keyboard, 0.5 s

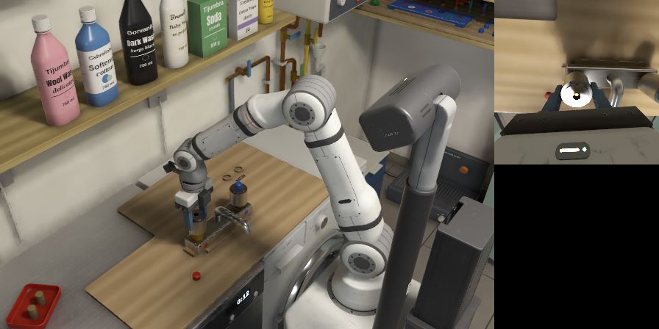R -143 1029 1099, 0 100 0, 54 0 84, 53. Base. Camera 1147, 0 61 80, 100 0 0

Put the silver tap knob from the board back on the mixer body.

> f12 e5 x10
